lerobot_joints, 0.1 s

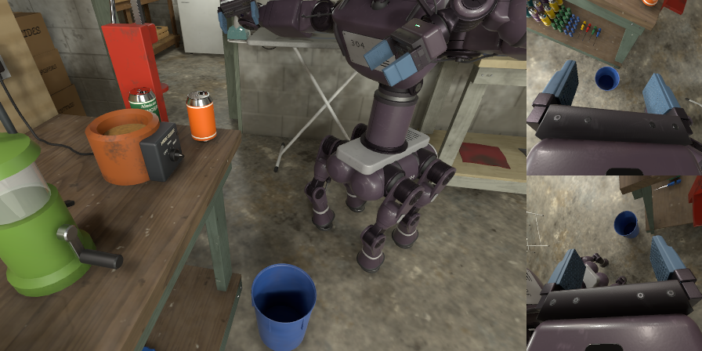R joints 47 85 16 130 -70 67 14, 581 -245 1093, 34 68 -65, 73 -63 -27, 94. L joints -42 97 90 144 -101 43 38, 549 275 1079, 70 -39 -60, -50 -87 -2, 94. Torso joints 100. Camera 1086 657 1266, -44 -67 -60, -83 55 -1
{"right_j1.pos": 47.3, "right_j2.pos": 85.5, "right_j3.pos": 15.9, "right_j4.pos": 129.7, "right_j5.pos": -69.8, "right_j6.pos": 67.3, "right_j7.pos": 13.8, "right_grip.pos": 100, "left_j1.pos": -42.4, "left_j2.pos": 97.0, "left_j3.pos": 90.1, "left_j4.pos": 143.9, "left_j5.pos": -100.6, "left_j6.pos": 43.4, "left_j7.pos": 37.9, "left_grip.pos": 100, "t1.pos": 99.8}

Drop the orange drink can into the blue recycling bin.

{"right_j1.pos": 54.3, "right_j2.pos": 82.9, "right_j3.pos": 8.5, "right_j4.pos": 126.1, "right_j5.pos": -76.1, "right_j6.pos": 68.4, "right_j7.pos": 18.4, "right_grip.pos": 100, "left_j1.pos": -42.6, "left_j2.pos": 97.2, "left_j3.pos": 89.8, "left_j4.pos": 143.7, "left_j5.pos": -100.8, "left_j6.pos": 43.2, "left_j7.pos": 38.0, "left_grip.pos": 100, "t1.pos": 100.5}
